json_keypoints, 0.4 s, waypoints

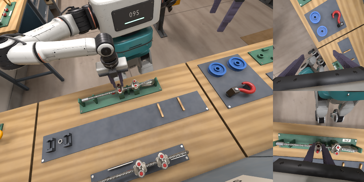R 314 -184 93, 0 0 -100, 21 98 0, 28. L 326 327 300, 0 0 -100, 88 -47 0, 128. Base. Camera 683 -216 646, -46 16 -87, 42 91 -5
{"right": {"points": [314.2, -184.0, 213.2, 309.1, -207.6, 93.1, 319.2, -160.1, 93.2]}, "left": {"points": [326.6, 327.6, 419.7, 391.5, 292.1, 299.7, 261.1, 362.1, 299.7]}, "base": [0.0, 0.0, 0.000]}

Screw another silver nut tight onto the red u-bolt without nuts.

{"right": {"points": [314.9, -183.4, 211.4, 320.7, -198.6, 91.4, 308.7, -168.4, 91.4]}, "left": {"points": [326.8, 327.4, 419.7, 391.8, 291.9, 299.7, 261.3, 361.9, 299.7]}}
